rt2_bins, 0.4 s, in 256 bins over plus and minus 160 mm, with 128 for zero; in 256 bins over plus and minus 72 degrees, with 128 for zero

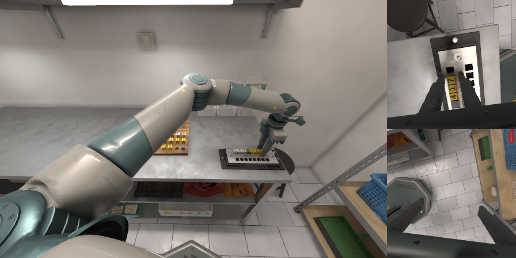R 338 -499 238, 0 0 -100, 0 -100 0, 128. L 649 -108 44, 0 -1 -100, -92 -38 0, 33. Base. Head 24 41. Camera 132 31 550, 69 31 -66, 41 -91 0

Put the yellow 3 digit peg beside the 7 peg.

0 128 128 128 128 128 128 0 128 130 144 128 128 128 190 128 128 128 128 128
